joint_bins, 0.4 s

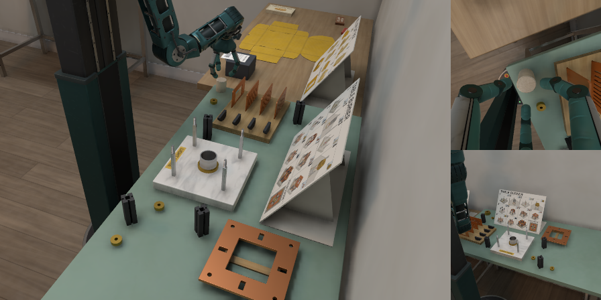R joints -62 9 98 36 -90 118, 198 358 84, 0 -1 -100, 64 -77 1, 55, tips 0 -36 152, 31 18 153, -31 18 152. Torso joints 811. Base. Camera 626 -935 768, -23 75 -62, 94 33 5

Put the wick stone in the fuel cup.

128 127 128 128 129 127 95 128 128 128 128 128 128 128 128 128 128 128 128 128
